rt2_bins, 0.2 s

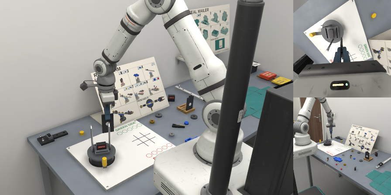R 504 184 193, 0 0 -100, 95 -31 0, 6. Base. Camera -457 674 827, 72 -52 -45, -57 -82 2

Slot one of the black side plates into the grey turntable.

0 122 152 116 127 128 125 255 128 128 128
